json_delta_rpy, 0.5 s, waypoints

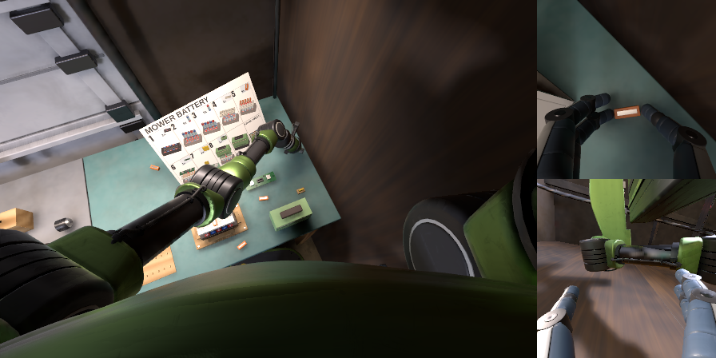R -1 -228 1275, -13 -2 99, -99 3 -13, 126, tips 0 -75 146, 12 74 147, -12 74 147. L 588 -158 882, 42 -12 -90, -51 -85 -13, 39, tips 0 29 146, 12 -30 147, -12 -24 146. Base. Head -7 68. Camera 86 -8 1794, 37 -4 -93, -12 -99 0

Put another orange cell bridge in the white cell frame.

{"right": {"position": {"x": 0.2, "y": 0.0, "z": 0.1}, "rotation": {"roll": 0.0, "pitch": 0.1, "yaw": 0.0}, "thumb": {"thumb_x": 0.0, "thumb_y": 0.1, "thumb_z": 0.0}, "index": {"index_x": 0.0, "index_y": -0.1, "index_z": 0.0}, "middle": {"middle_x": 0.0, "middle_y": -0.1, "middle_z": 0.0}}, "left": {"position": {"x": -0.5, "y": 1.6, "z": -2.8}, "rotation": {"roll": 0.4, "pitch": 0.0, "yaw": 0.0}, "grip": 0.26, "thumb": {"thumb_x": 0.0, "thumb_y": -0.7, "thumb_z": 0.9}, "index": {"index_x": 0.0, "index_y": -0.6, "index_z": -0.1}, "middle": {"middle_x": 0.0, "middle_y": 9.6, "middle_z": -1.9}}, "head": {"pan": -0.1, "tilt": -0.1}}
